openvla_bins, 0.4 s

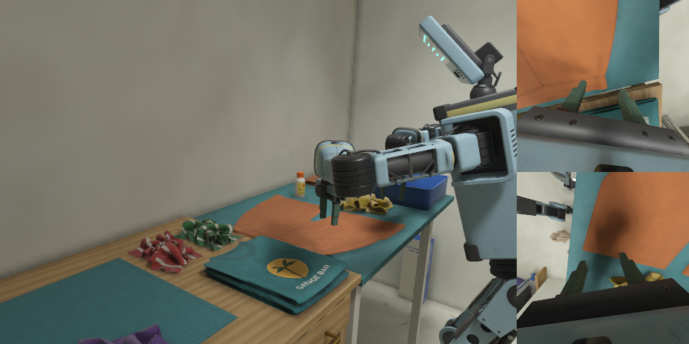R 521 97 1559, -1 97 25, -99 -5 16, 58. L 229 150 1302, -2 97 24, 38 22 -90, 58. Base. Camera 1381, 2 -97 -24

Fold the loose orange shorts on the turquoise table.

135 164 128 128 176 140 109 126 162 138 130 80 117 109 128 128 128
